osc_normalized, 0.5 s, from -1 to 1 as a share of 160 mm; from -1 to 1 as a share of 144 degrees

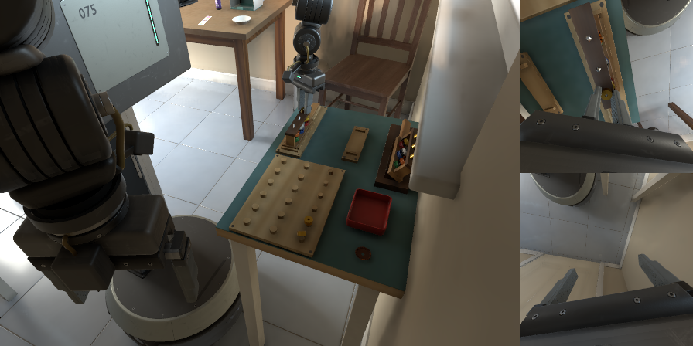R 480 -370 272, 0 0 -100, 88 47 0, 110. L 375 365 71, 0 0 -100, -91 42 0, 19. Camera 696 -455 588, -39 64 -66, 88 48 -5

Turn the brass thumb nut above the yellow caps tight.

[0.000, 0.000, 0.000, 0.000, 0.000, 0.000, -1.00, 0.000, 0.000, 0.000, 0.000, 0.000, -0.002, 0.46]
